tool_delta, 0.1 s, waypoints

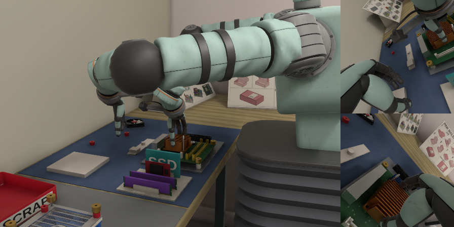R 19 390 1074, 1 100 -1, 36 0 93, 66, tips 13 9 105, 20 87 105, 5 86 106. L -142 319 961, 0 100 0, 6 0 -100, 28, tips 13 -19 105, 20 -60 106, 6 -59 105. Base. Camera 449, 0 27 96, 100 0 0

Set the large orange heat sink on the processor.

R500500500500500500487t500502500i500500500m500500500 L500500500499500499501t500501500i500500500m500500500 B500500500
